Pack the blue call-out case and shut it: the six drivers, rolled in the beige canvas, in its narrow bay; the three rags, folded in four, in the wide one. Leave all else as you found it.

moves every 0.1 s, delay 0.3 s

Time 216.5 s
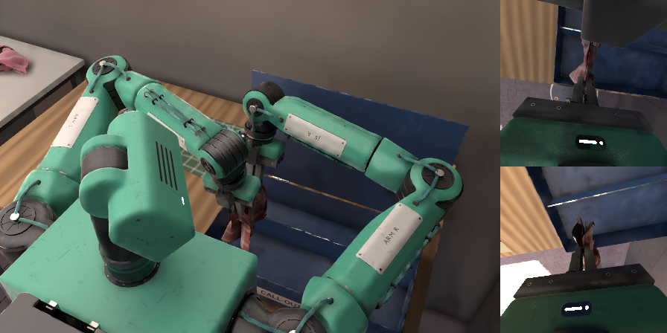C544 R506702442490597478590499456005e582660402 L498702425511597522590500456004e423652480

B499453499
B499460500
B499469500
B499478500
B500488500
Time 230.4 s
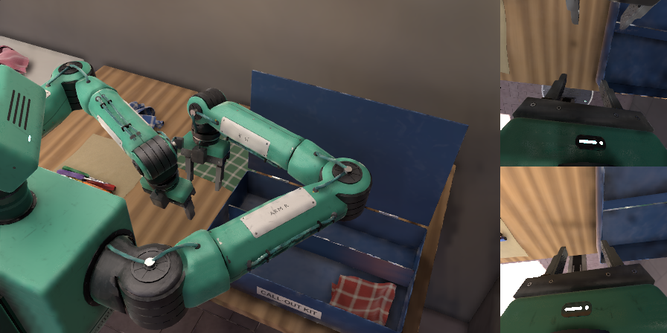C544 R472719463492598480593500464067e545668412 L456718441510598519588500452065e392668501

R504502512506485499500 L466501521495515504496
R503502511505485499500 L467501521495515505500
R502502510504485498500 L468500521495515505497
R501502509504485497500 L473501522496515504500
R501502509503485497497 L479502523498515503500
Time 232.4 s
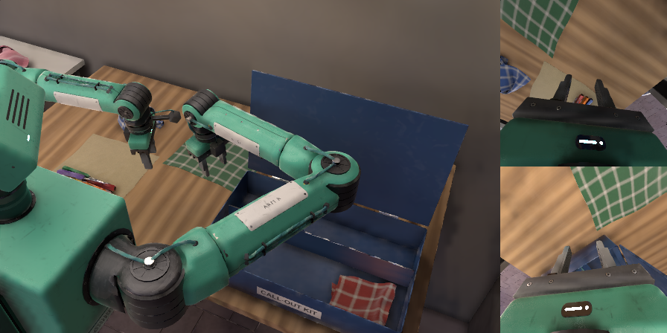C544 R477726485509599509572487568050e541669418 L433726494504599513491514401047e341673511

R501504510502486498500 L506506527503514500500
R503508514502489498500 L508511527503510500500e505504500
R506514518502492499500 L511517529502506500500e509507500
R509521522 L513522530501503500500e513512500
R512526525500499500500 L513525530e514515500
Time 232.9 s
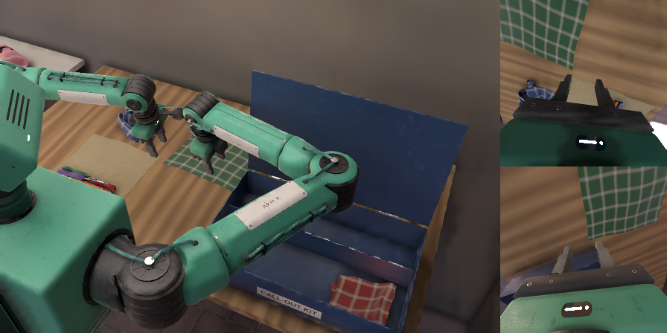C544 R478729491509598517549481585047e541670418 L437729510508598517463519409047e340674511

R511524524 L512523526e515513500
R509519520 L510518522
R506514514 L507512516
R504509509 L505508511
R502504504 L503504506
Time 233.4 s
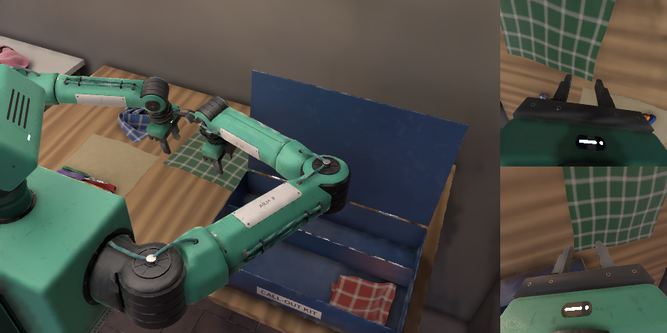C544 R483741503508598518543480588047e538676422 L444741526509598518457520412047e346679511

hold
hold
R499498499
R499500500 L499500499
R500508501 L500508500
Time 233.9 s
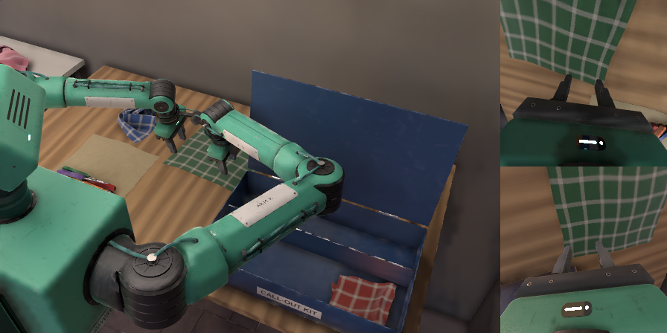C544 R486746508509598519543480588047e536679424 L446746531509598518457520412047e349681511

R501517501 L500517500
R501521502500499499500 L501521501
R501519502 L501519501
R500512500 L500511500
R500503499501500500500
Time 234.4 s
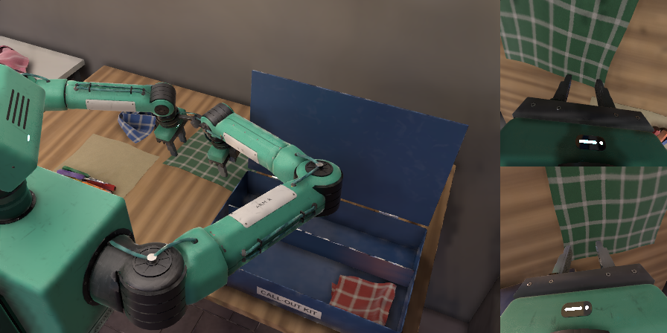C544 R486750508509598519543480588047e535681424 L447750532509598519458521412047e349684510

hold
hold
hold
hold
R500498500
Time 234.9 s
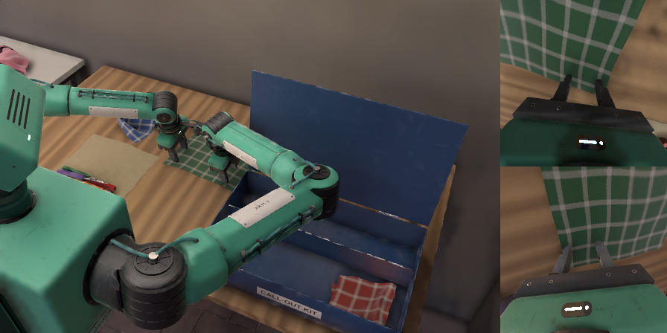C544 R486756509509598519542479588047e535684424 L447756532509598519458521412047e350687510

R501498499
hold
R500498499
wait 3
R500500499 L500500499
L500501499
R500501500 L500501500
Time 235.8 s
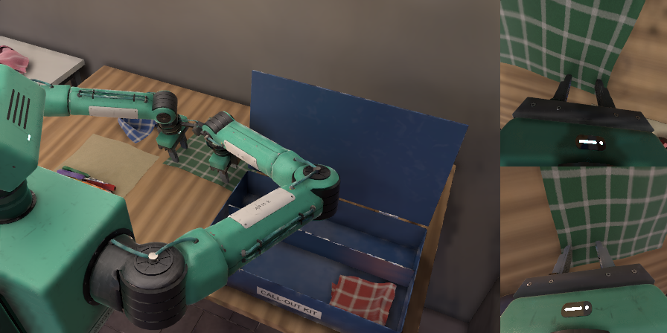C544 R487756509509598519542479588047e535684424 L447756532509598519458521412047e350687510

L499500500
R499501500 L499500499
R498501497 L498501497
R496501493 L496501494
R494501489 L493501489
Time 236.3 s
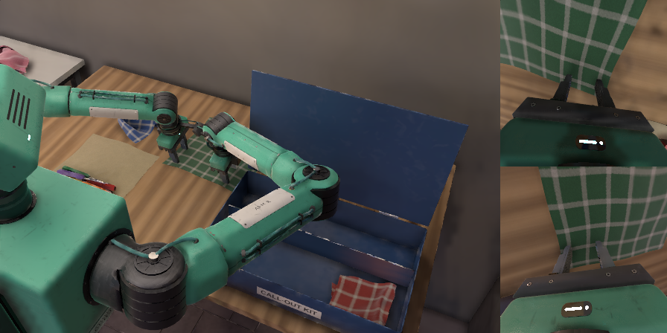C544 R487757509509598519542479588047e534684424 L447757532509598519458521412047e350687510

R491502486 L490502484
R488503481 L488503480
R486504476 L485504476
R485505474 L483505473
R484506473 L483506472
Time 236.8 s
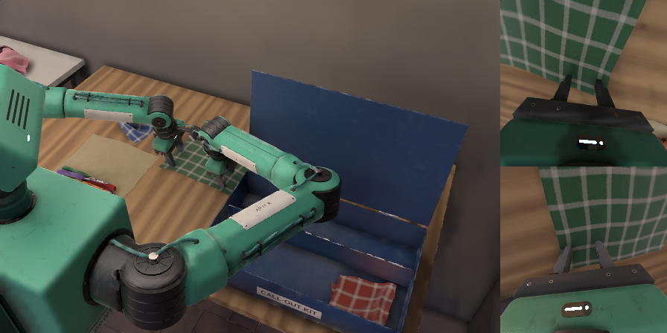C544 R483758505509598519542479588046e535685423 L444757527509598519458521412046e347687510

R485507473 L483507472
R485507473 L483508471
R485508472 L483508470
R486508471 L484508470
R487508470 L484509470
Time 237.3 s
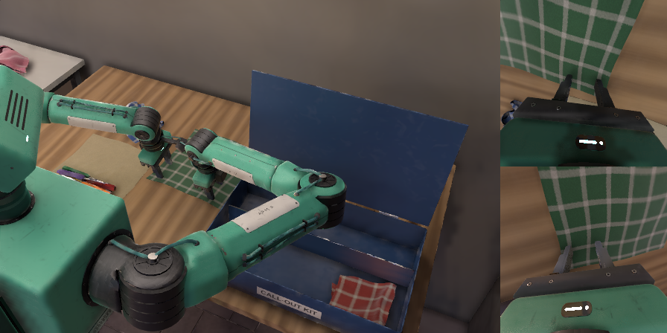C544 R475758492509598520542478588045e538685420 L436757514510598519458521412045e339689509

R487508470 L485509469
R487509470 L484509469
R487509470 L484509469
R487508470 L485509469
R487508470 L485509469
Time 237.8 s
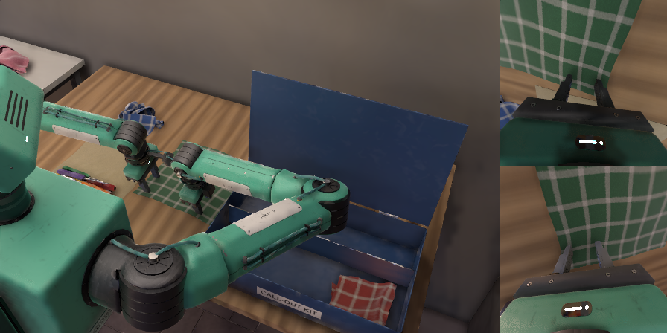C544 R468757478509598520542479588045e539687418 L428757499510598519458521412045e333690508

R487509470 L485509469
R487508470 L484509469
R487508469 L484508469
R487508470 L484508469501500501500
R488508472 L486508471
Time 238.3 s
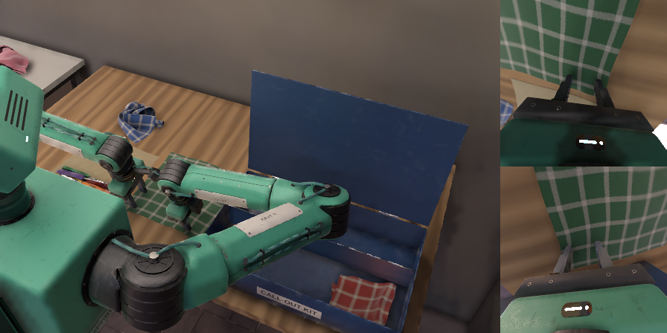C544 R461757463509598519542479588045e540689416 L420757484510598518458521412044e329693507

R489508475 L488508474
R491507480 L490508479
R493506484 L491507483
R496506489 L494506489
R498506494 L496506494
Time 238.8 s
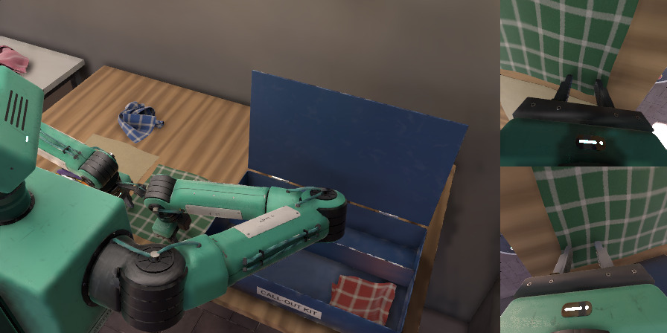C544 R454757450509598519542479588045e539693417 L413757470509598519458521412044e328696506

L498506497
hold
hold
R501498499 L499499499
R502490501 L500490502500500500500
R505480507500500500500 L504480507500500500500
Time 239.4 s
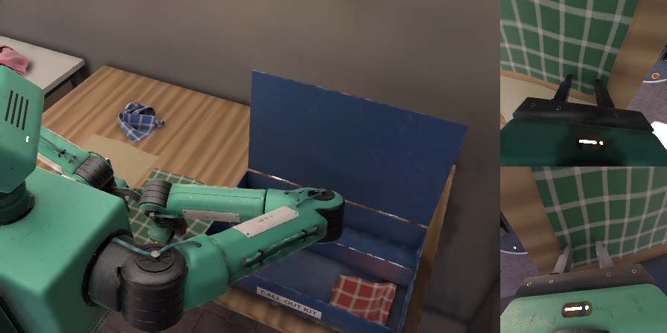C544 R453757447509598519542479588045e538694417 L412757467509598519458521412045e328697506

R508475511498500501500 L506475511498500501500
R514481516495501502500 L510481517495500502500
R519489521493501503500 L514489524493500503500
R522493524492500504500 L515494527492500504500
R521495524492500504500 L515496527491500504500
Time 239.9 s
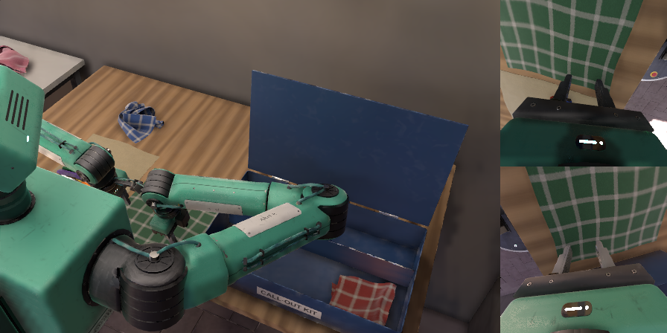C544 R455750450508598517542481589047e540690417 L413750470508598517458519411047e328693507

R518496519493500503500 L513497522493500503500
R513496514495500502500 L509497516495500502500e507496502
R506497506497500501500 L504497507
R501499501
L499499499
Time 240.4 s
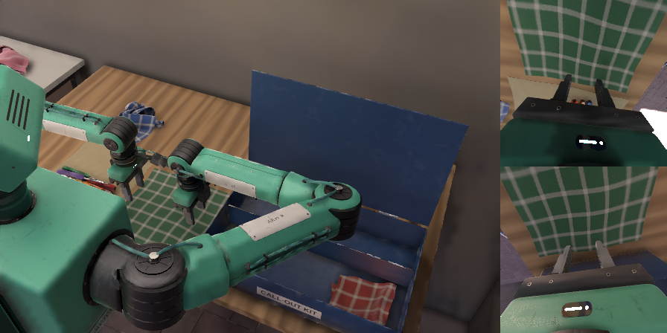C544 R466747462502600503543497590047e544685412 L421747483501600502457502410047e331689508

hold
hold
hold
L500500499
hold
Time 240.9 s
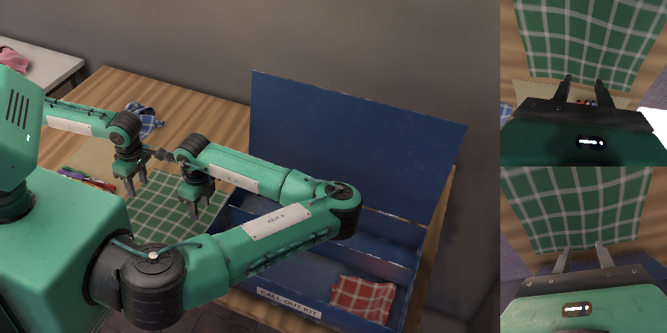C544 R468747464501600500543500590047e544685412 L422747485500600500457500410047e332688509

hold
hold
R498510498 L499509499
R497520498 L499519499
R497524498 L498522500
R497521499 L498520500
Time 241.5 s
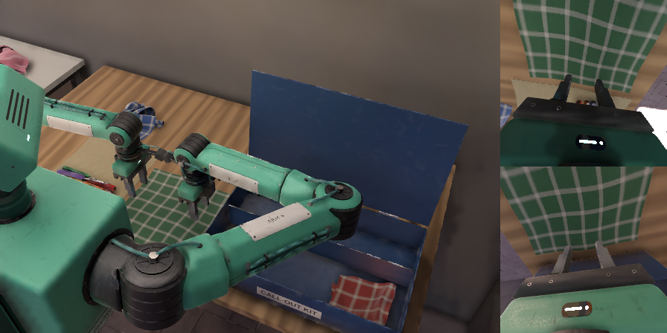C544 R468747464501600500543500590047e544685412 L422747485500600500457500410047e332688509

R498512499500500501500e499505500 L499512499500500500500
R499503499
hold
hold
hold
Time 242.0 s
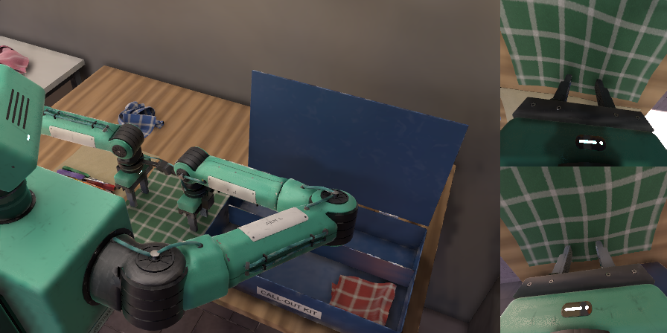C544 R466757463500600500543500590047e543690412 L422757485500600500457500410047e332693507

hold
L500498500
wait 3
L499499499
R500500499 L499501499
R500502499 L500502499
R499503500 L500502499
R499502500 L500502499
R500502499 L499502500
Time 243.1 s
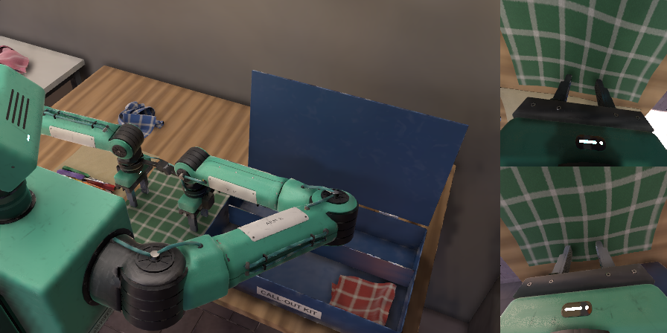C544 R466758463500600500543500590047e543690412 L422757485500600500457500410047e331694507

R500502499500500500484 L499501499500500500484
L500502499
hold
hold
R500502500501501500497
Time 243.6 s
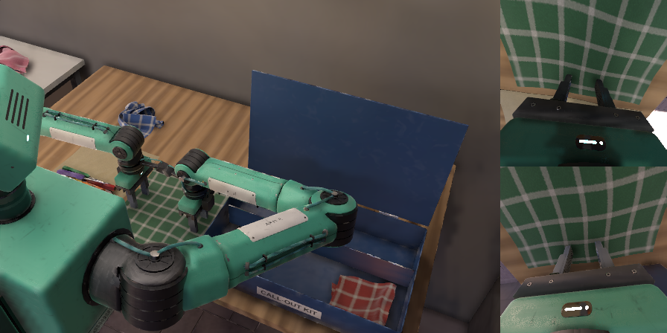C544 R466759463500600500543500590036e542690412 L422759485500600500457500410042e332694507

hold
R501503499500500499490 L500502500500500500490
R500502500500500499490 L499502500500500500490
R501502500500500500496 L499502500500500500490
hold
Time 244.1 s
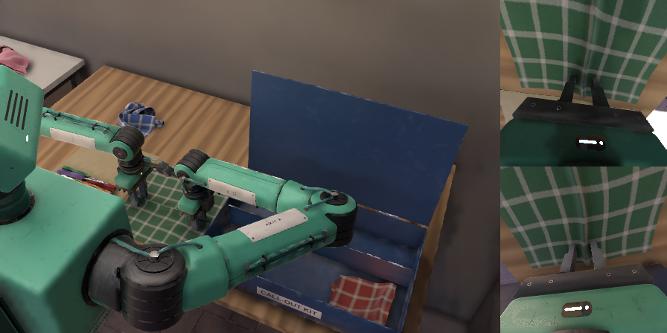C544 R466759463499600500544500590029e542691412 L422759485500600500457500410031e332694507

hold
hold
R500503499501500500492 L499503499500500500493
R500502499501500500492 L499502499500500500493
hold
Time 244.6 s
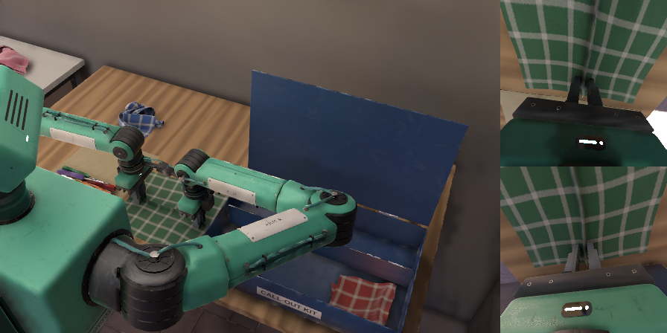C544 R466759463500600500543501590016e542691412 L422759485500600500457500410015e332694507

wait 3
R500503500
hold
R500502499
L500503500500500500495
hold
hold
R500503500 L499502499
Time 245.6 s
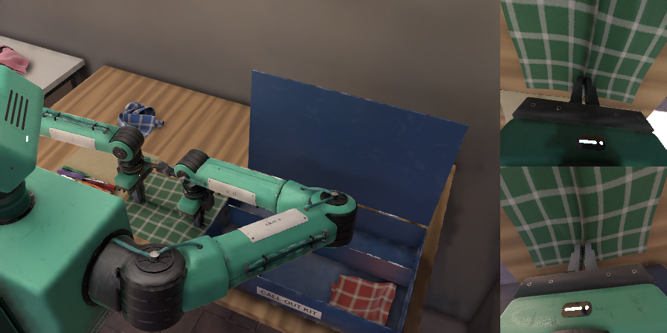C544 R466759463500600500543500590007e543691412 L422759485500600500457500410006e332694507

hold
hold
R500502499
hold
L499503499
hold
L499502499
hold
R500503500
hold
L499503499
R500502499
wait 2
L499502499
R500503500
hold
R500502499
L499503499
hold
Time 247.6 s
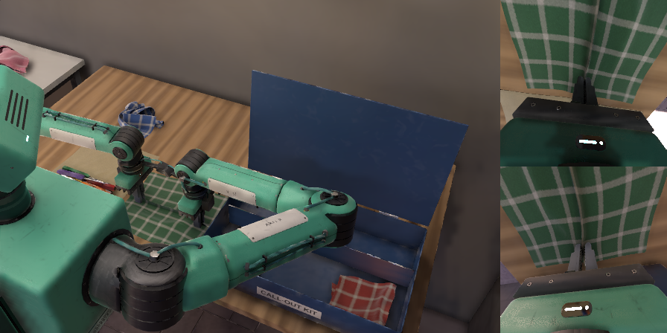C544 R466759463500600500543500590007e542691412 L422759485500600500456501410002e332694507

hold
R500503500 L499502499
hold
hold
R500502499 L499503499
hold
hold
L499502499
R500503500
hold
L499503499
R500502499
hold
hold
L499502499
R500503500
hold
hold
R500502499 L499503499
hold
hold
hold
R500501499
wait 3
R500499499
hold
R500499500500500500495
hold
hold
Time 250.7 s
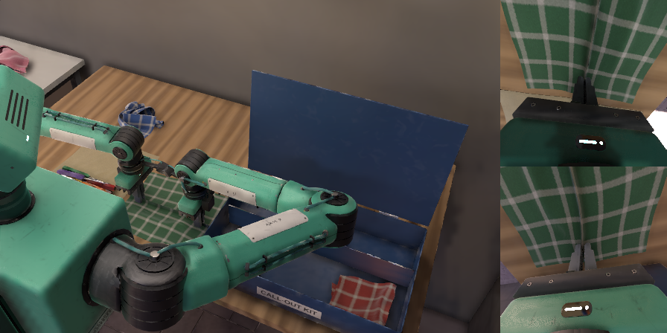C544 R466759463500600500543500590005e543691412 L422759485500600500456500410002e332694507

hold
hold
hold
R499499499500500500510
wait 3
R500499499500500500494
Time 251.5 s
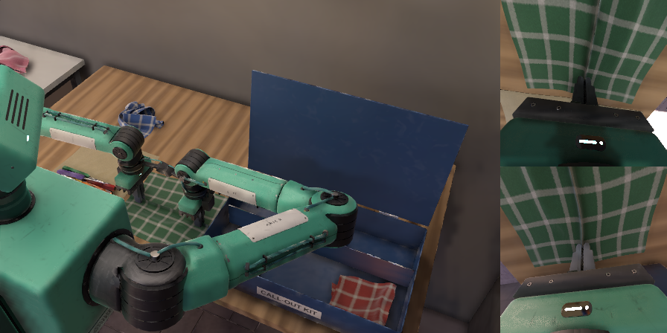C544 R466759463499600500543500590009e543691412 L422759485500600500456501410002e332694507

R500499499500500500494
R500499500500500500495
hold
hold
hold
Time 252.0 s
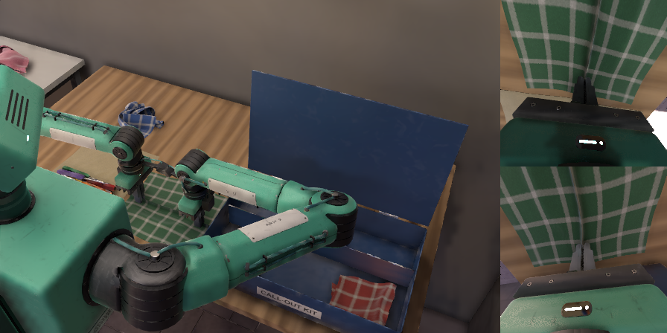C544 R466759463499600500543500590002e543691412 L422759485500600500456501410002e332694507

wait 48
R500496500 L499499500
R501492501 L500494501
R501487502 L501487501
R501482502 L501481501
R501477503500500499500 L501477503
R502474504 L501475504
R502473506 L502473505
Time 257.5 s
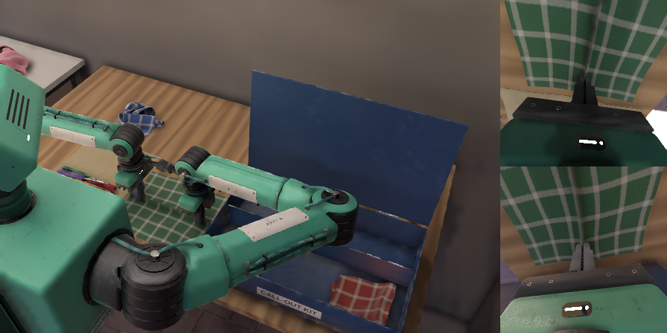C544 R467756464499600500543500590002e543689412 L422756486500600500457500410002e332693507

R503474506 L503474506
R504476509 L505477508
R506479512 L506479511
R507482516 L507482515
R508483518 L508483518499500500500
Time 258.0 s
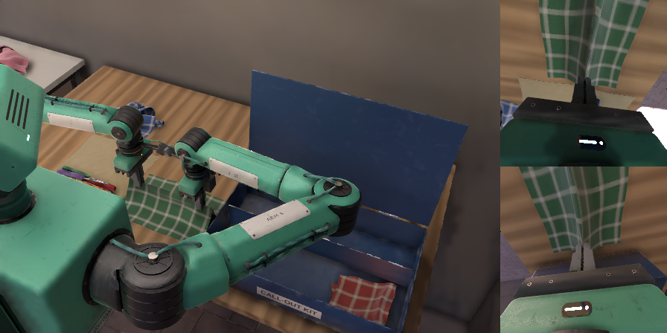C544 R468743467500600500543500590002e543683413 L423743489500600500457500410002e332687509

R509484519 L508485519
R510485520 L509485520
R509486521 L509486520501499500500e510492502
R509486520 L509486520e510492502
R508487517 L508488518e509493502
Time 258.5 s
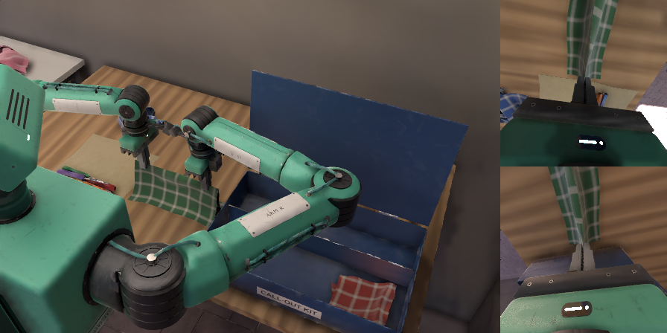C544 R472734476500600500543500590002e542677416 L428734498500600499456499410002e335683510

R507489514e495494507 L507489514
R505491511501500499500 L505491510
R503493508 L503493507
R501496503 L501496503
L500498500
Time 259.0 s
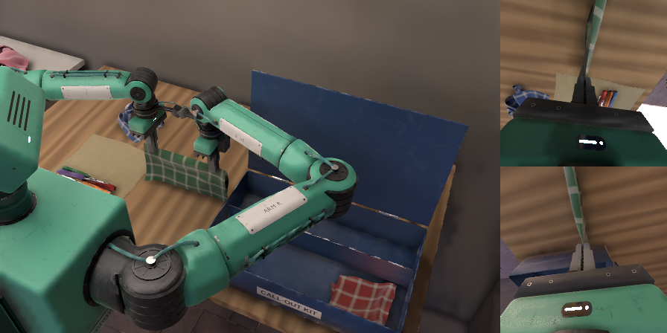C544 R477728487500600500543500590002e540674419 L433728508500600500457499410002e340678511

R500498499
hold
hold
R498501497 L498501497
R497503494502500500500 L497503494502500499500
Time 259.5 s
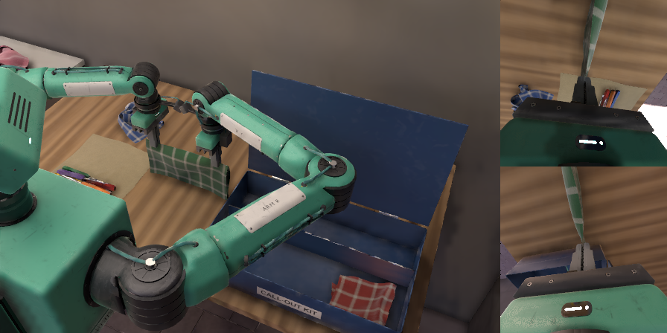C544 R478726489501600500543499590002e540672419 L434727510500600500457500410002e341678511

R496505491503500499500 L496505491503500498500
R495507489504500498500 L496506489504500498500
R494509486505500498500 L495508486505501498500
R493510484506500498500 L493509484507500497500
R493510483506500497500 L492509483507500497500
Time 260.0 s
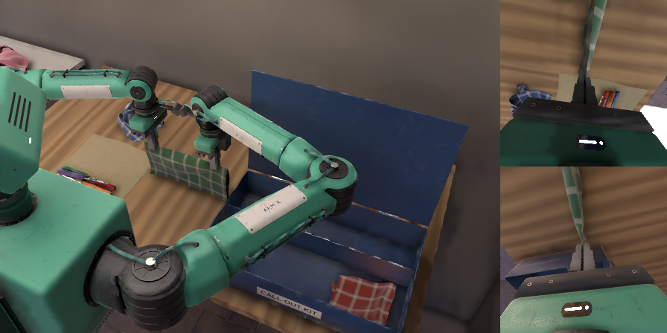C544 R478728487501600503543497590002e541673418 L433729508501600502457502410002e339679511

R492509483507500497500 L492509482507500497500
R492508483508500497500 L492509482507500497500
R492508482508500497500 L492508483508500496500
R492509483507500496500 L493508484508500496500
R493509484507500496500 L493509484507500497500
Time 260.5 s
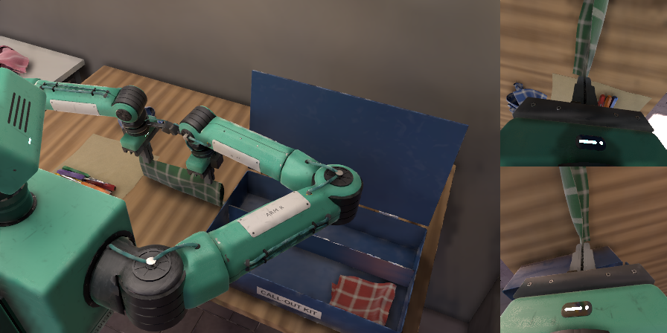C544 R474734479506599514543485589002e543676415 L429734500507599514457515411002e334681510

R493510486507500497500 L493511486507500497500
R494511487508500497500 L494511487508500497500
R494511486508500496500 L494510487508500497500
R494510486508500496500 L494511486508500497500
R494511486507500497500 L494511486508500496500
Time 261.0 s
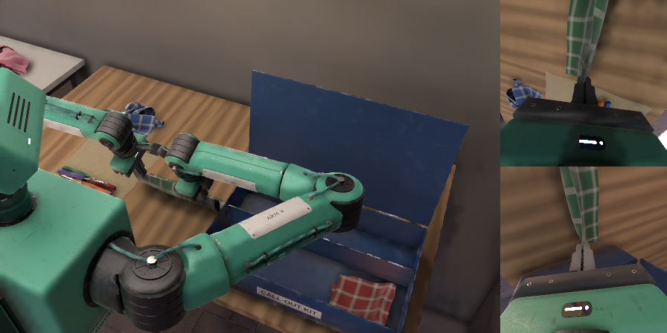C544 R470740471513595528541469586002e544680413 L425740492514595528459531414002e330686509

R494511487507500497500 L494511487508500497500e501510499
R493511487508500496500 L494511487507500497500
R493511486507500496500 L494511486507500497500
R494511485507500497500e494514503 L493512485507500497500
R493512485507500497500e494514504 L493512485507500497500
